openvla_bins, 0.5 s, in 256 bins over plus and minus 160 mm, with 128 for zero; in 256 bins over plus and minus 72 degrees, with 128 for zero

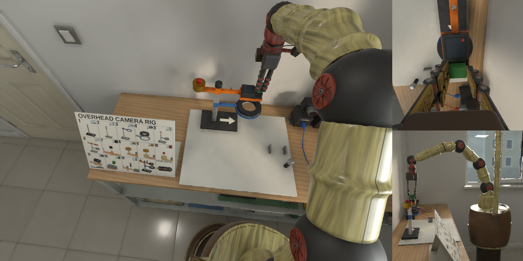R 268 -196 803, 7 47 88, 10 -88 46, 35. Camera 1729, 0 -51 -86

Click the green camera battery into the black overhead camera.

125 132 129 127 126 129 44
